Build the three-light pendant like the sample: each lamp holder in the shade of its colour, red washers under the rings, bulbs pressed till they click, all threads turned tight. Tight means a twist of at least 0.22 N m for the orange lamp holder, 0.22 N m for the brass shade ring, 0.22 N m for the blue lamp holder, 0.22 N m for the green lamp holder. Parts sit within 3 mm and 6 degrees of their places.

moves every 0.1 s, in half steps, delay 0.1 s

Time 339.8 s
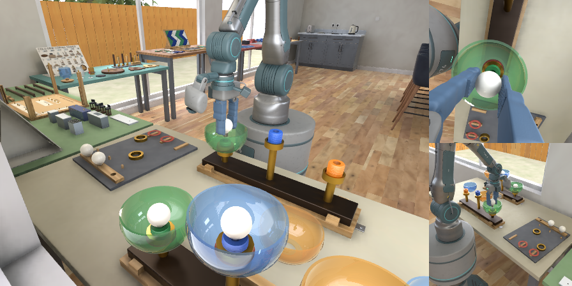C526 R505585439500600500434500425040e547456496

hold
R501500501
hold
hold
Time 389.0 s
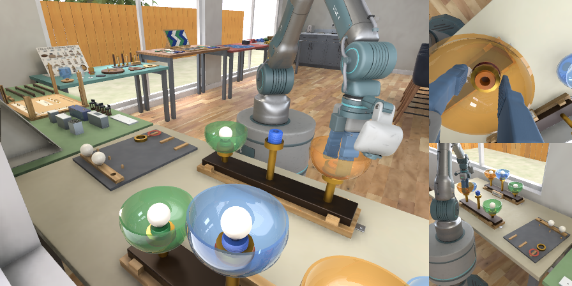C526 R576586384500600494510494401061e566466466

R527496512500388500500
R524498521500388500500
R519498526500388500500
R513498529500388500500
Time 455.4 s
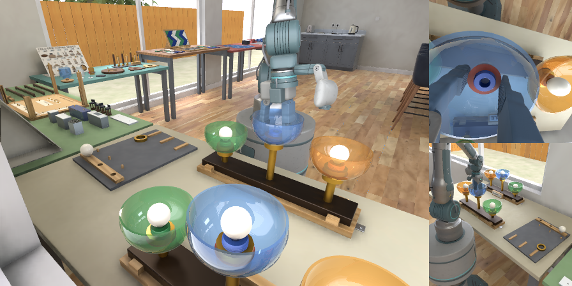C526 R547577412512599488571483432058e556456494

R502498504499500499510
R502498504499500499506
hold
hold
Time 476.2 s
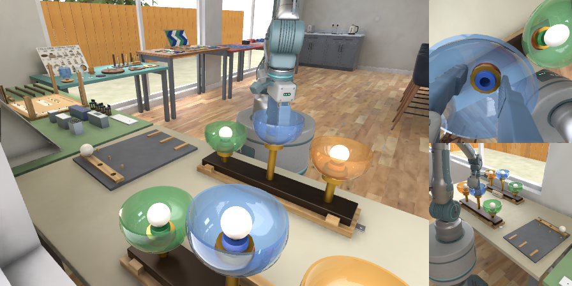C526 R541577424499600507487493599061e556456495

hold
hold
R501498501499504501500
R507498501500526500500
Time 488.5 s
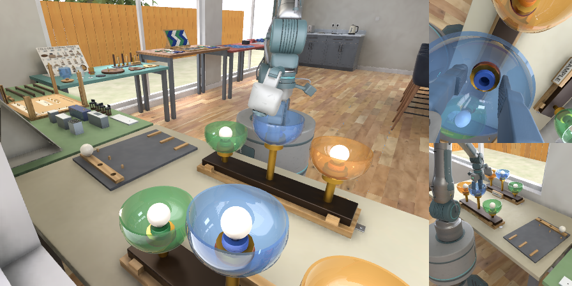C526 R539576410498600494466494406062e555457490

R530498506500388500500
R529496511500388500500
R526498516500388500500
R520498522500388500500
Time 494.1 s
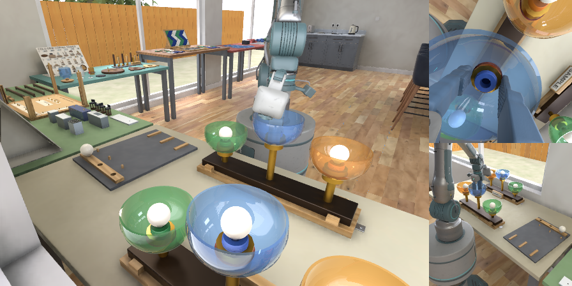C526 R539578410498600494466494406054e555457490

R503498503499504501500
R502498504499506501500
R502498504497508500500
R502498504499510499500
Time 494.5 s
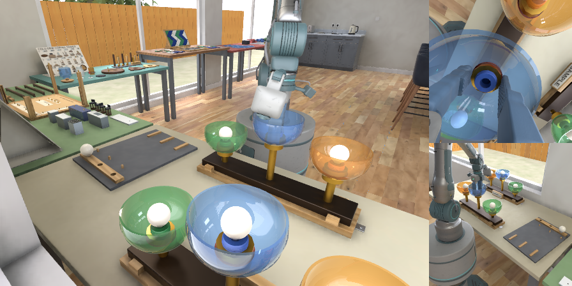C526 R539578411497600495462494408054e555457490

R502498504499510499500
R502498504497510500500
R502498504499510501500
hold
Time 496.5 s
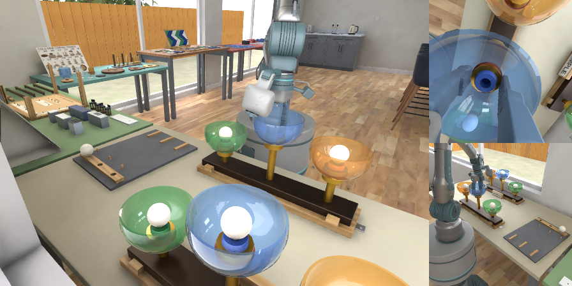C526 R538578411496600495445494416054e555457490

R500498503500500500500
hold
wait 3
R500498503500502500500
R500498503500506500500
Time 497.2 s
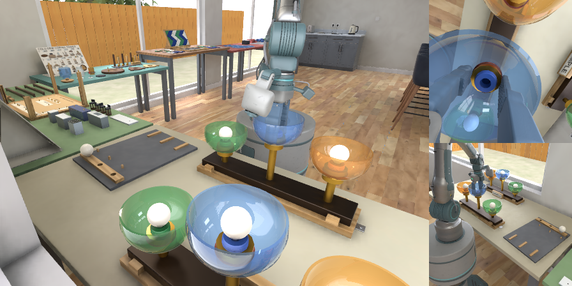C526 R538578411496600495444494417054e555457490

hold
hold
R500498503500504500500
hold
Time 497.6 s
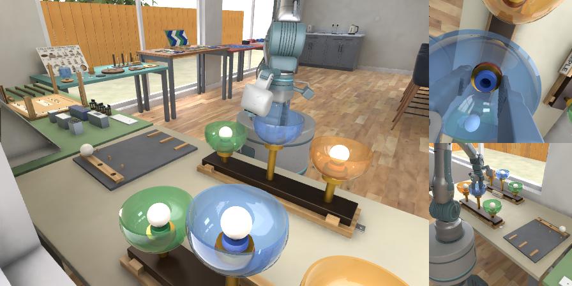C526 R538578411496600495443494418054e555457490

R500498503500504500500
hold
hold
R500498503500504500500
hold
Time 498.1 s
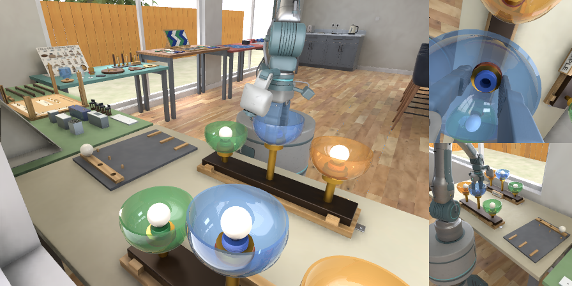C526 R538578411496600495441494419054e555457490

R500498503500504500500
hold
hold
R500498503500504500500
hold
R500498503500504500500
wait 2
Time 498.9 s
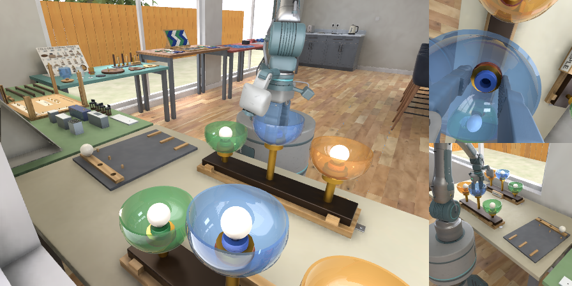C526 R538578412496600495440494421054e555457490

R500498503500504500510
R500498503500504500508
R500498503500502500500
R503498506
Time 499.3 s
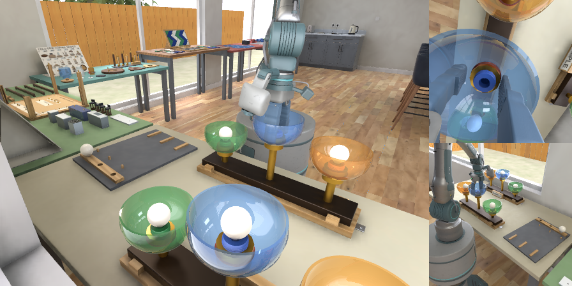C526 R537578411496600495439494421063e555457490

R503484506
R500460503
R500430503
R500410503
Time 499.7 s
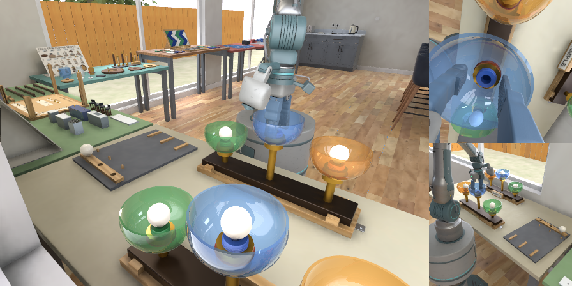C526 R537572412496600496439494421062e556457492

R493410504500496500500
R478428509500486500500
R452454518500476500500
R424478530500466500500
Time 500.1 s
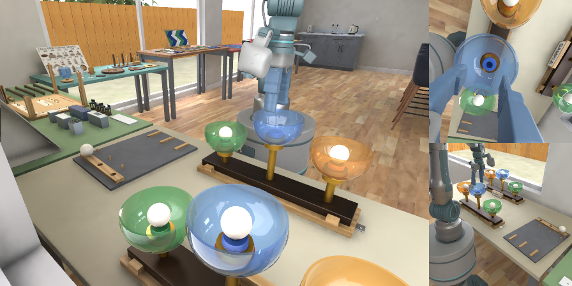C526 R534556412496600495444494417062e557455501

R406496537501458501500
R399508539501452501500
R400518537501448501500
R399522539501444501500
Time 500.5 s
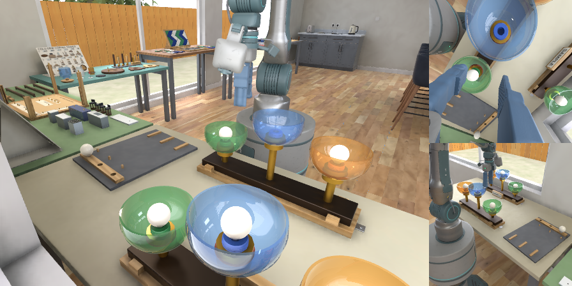C526 R513555419499600494474494404062e554455502

R400524540503442503500
R402526539503440503500
R400528537503438503500
R400528537501436501500
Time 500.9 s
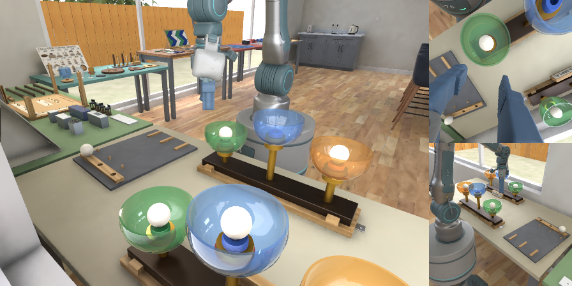C526 R492561427501600495518495402062e547456498

R400530537500436503500
R402532539502434504500
R403532537502432504500
R402532536503432503500
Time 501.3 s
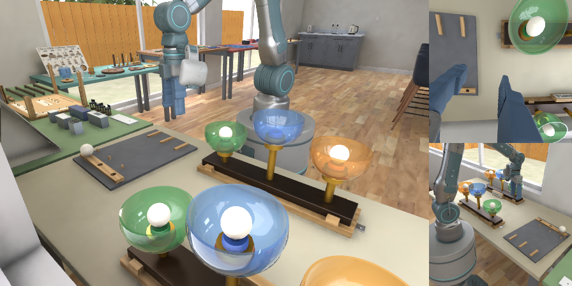C526 R470568435503600496563495423062e535459493

R402532536503434503500
R403534537502434504500
R403534537502434504500
R402532536502434504500
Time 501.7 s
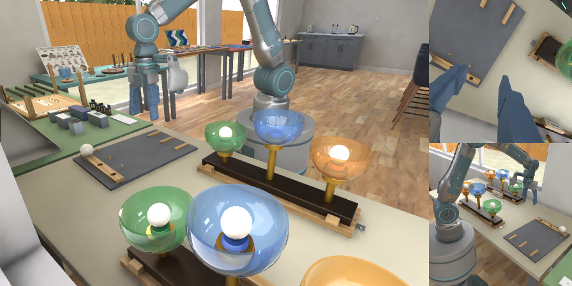C526 R449575443503600498593496463062e520465489

R402534536502436504500
R403534535502436504500
R403534535502438504500
R403534535500442503500
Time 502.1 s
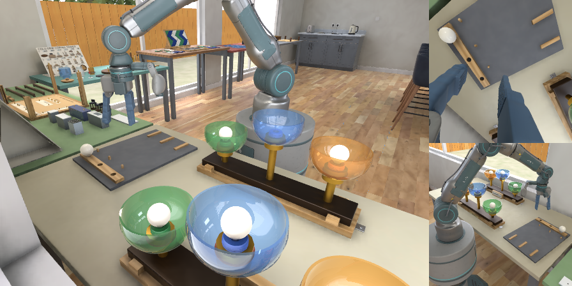C526 R427583450502600500599498511062e505474487

R405534536500444503500
R405534536499448504500
R404536533499452504500
R404538533502454504500
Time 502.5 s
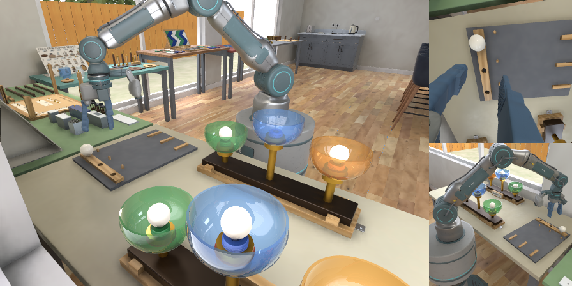C526 R406590458502600499587499550062e490487488

R416536530502460504500
R434532523500470503500
R458526515500482503500
R485522505
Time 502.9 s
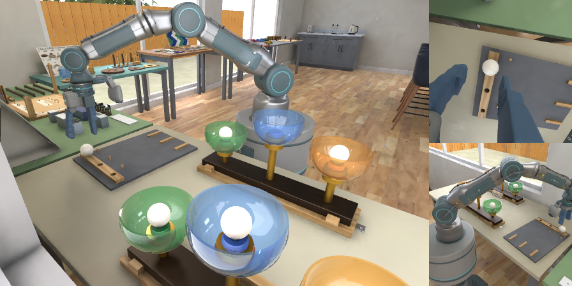C526 R389598464501600500570499571062e477503489

R499514499
R503508497
R503504500
R503502500
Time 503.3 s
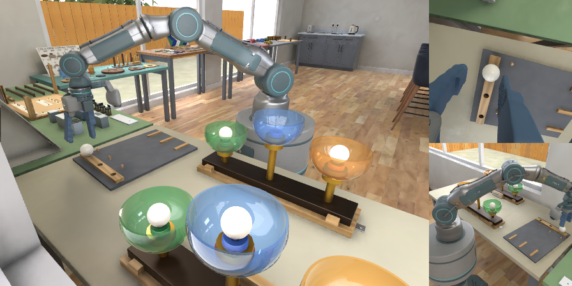C526 R387602464500600500569500572062e474506489

hold
hold
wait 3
R504496496
hold
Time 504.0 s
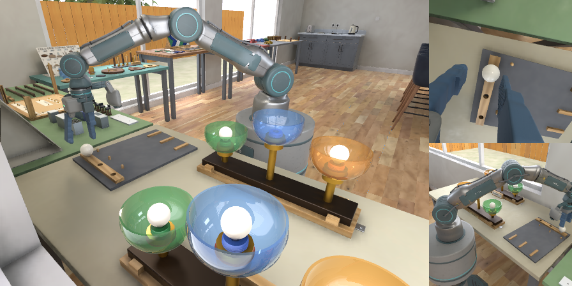C526 R387602464500600500569500572062e474506489

R504498498
hold
hold
R503518503500500500492
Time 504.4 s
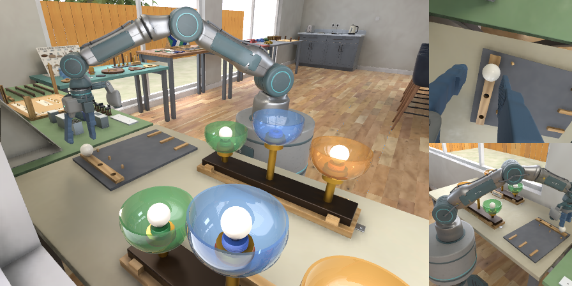C526 R388602464500600500569500572062e475506489

R502538504
R502550504
R501546501
R503536500
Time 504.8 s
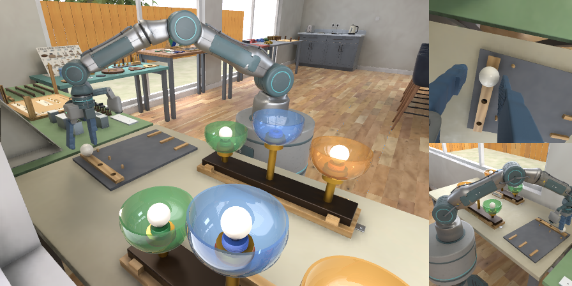C526 R387609464500600500569500572062e473509489

R504522498
R504512498
R503506500
hold
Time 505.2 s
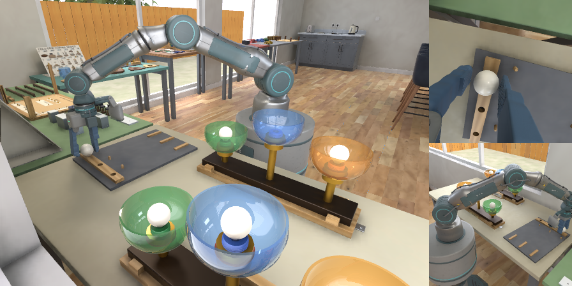C526 R388616464500600500569500572054e472512488

hold
hold
R500500497
R498502493
hold
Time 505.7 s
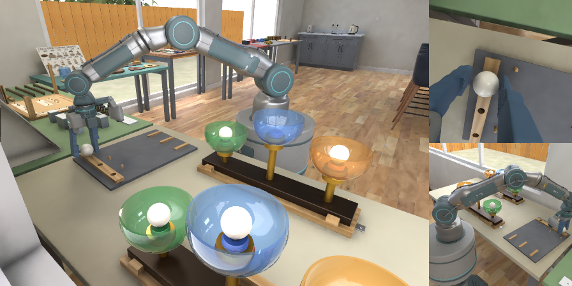C526 R387616464500600500569500572054e471512488

hold
hold
R503496500499500501477
hold
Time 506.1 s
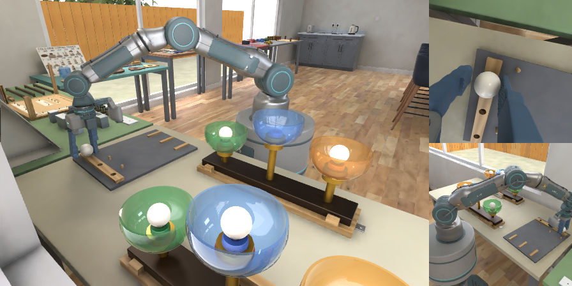C526 R387617463500600500569500572054e471513488

hold
hold
hold
hold
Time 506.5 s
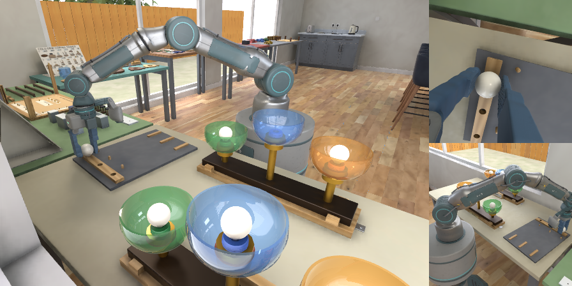C526 R387617463500600499569501572040e471513488

R501488501
R503472500
R511450497
R530432492
R553426488
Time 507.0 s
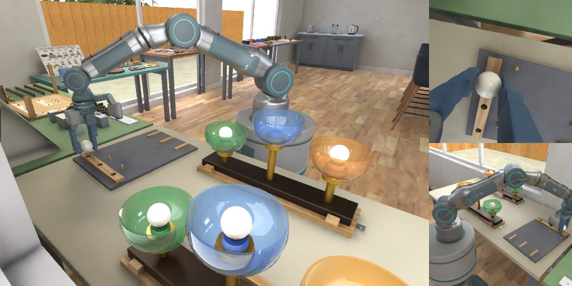C526 R388611463500600499569501572040e473509488

R576430479
R590440476501500499500
R594448474
R597452474
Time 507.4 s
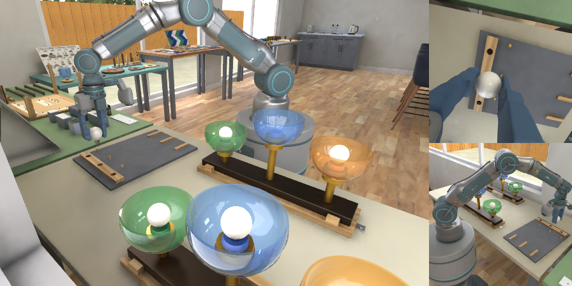C526 R402597459499600500569501572040e485492488

R598454473
R600456474
R600460474
R600462474
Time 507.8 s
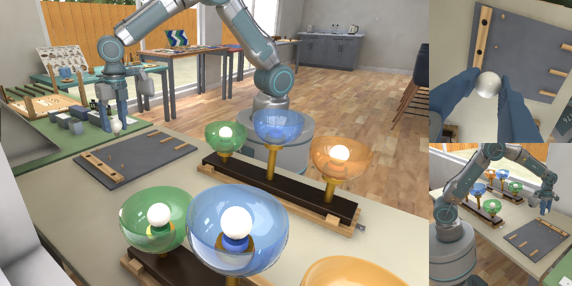C526 R423587454499600500569501572040e501477488

R600462471
R601462472
R601464472
R601466472
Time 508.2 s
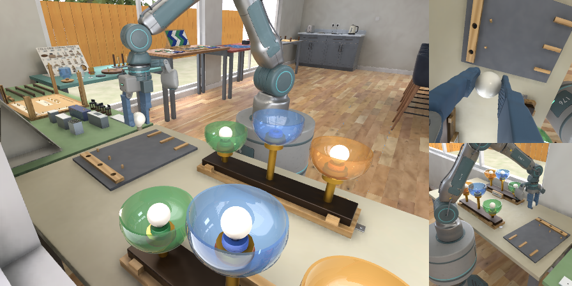C526 R445579448499600500569501572040e517467489

R601466472
R603466474
R603466474
R601466472
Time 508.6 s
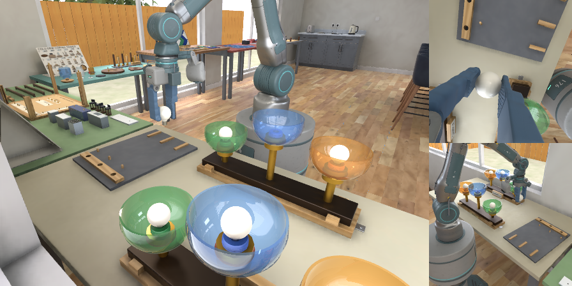C526 R467572442499600500569501572040e533460493

R601466472
R601468472
R601468472
R603468471
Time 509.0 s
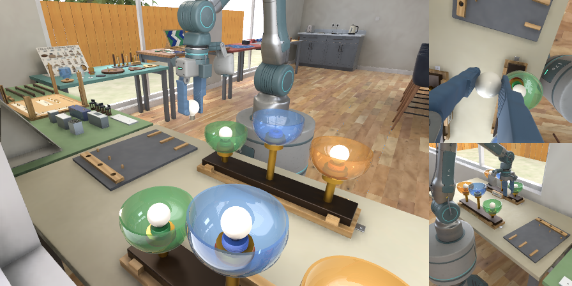C526 R488566436499600500569501572040e546456498

R604468472
R604470472
R604470472
R603472471498500496500
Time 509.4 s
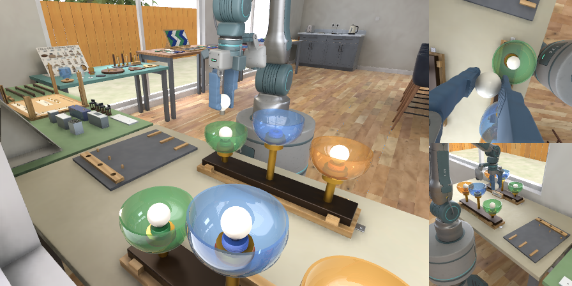C526 R511559430498600501569501572040e555455505

R603474471
R601478472
R600482474
R584496478
